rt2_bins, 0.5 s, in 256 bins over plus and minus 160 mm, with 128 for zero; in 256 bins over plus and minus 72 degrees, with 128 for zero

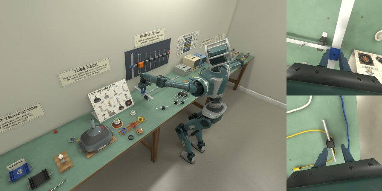R 264 -586 53, 0 -1 -100, -100 4 0, 44. L 558 387 130, 2 0 -100, 1 100 0, 29. Base. Camera -446 1325 1113, 58 -55 -60, -68 -74 1

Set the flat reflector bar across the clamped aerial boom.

0 128 128 128 128 128 128 154 131 122 126 129 129 127 209 128 128 128
